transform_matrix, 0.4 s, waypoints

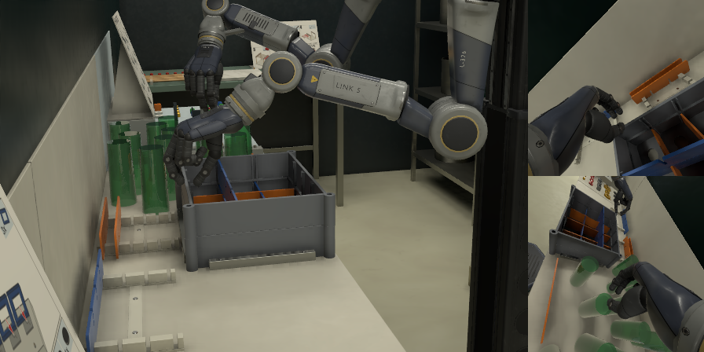R 466 -346 192, 0 0 -100, 42 91 0, 15, tips 15 32 124, 24 61 125, 6 62 125, -10 40 67, -22 39 60. L 550 107 149, 25 -1 -97, -97 1 -25, 14, tips 15 -32 124, 23 -62 125, 6 -62 125, -10 -40 66, -22 -39 59. Base. Camera 609 1262 475, -15 -95 -27, -99 17 -3
right matrix: -0.908 0.419 -0.004 0.466 0.419 0.908 -0.002 -0.346 0.003 -0.003 -1.000 0.192; gripper: 0.015; thumb: 0.015 0.032 0.124; index: 0.024 0.061 0.125; middle: 0.006 0.062 0.125; ring: -0.010 0.040 0.067; little: -0.022 0.039 0.060
left matrix: -0.010 -0.969 0.247 0.550 -1.000 0.007 -0.011 0.107 0.009 -0.247 -0.969 0.149; gripper: 0.014; thumb: 0.015 -0.032 0.124; index: 0.023 -0.062 0.125; middle: 0.006 -0.062 0.125; ring: -0.010 -0.040 0.066; little: -0.022 -0.039 0.059
base: 0.000 0.000 0.000

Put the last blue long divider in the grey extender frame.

right index: 0.024 0.062 0.125; little: -0.021 0.039 0.060
left matrix: -0.005 -0.890 0.457 0.644 -1.000 0.002 -0.009 0.221 0.007 -0.457 -0.890 0.148; middle: 0.006 -0.061 0.125; little: -0.021 -0.039 0.059
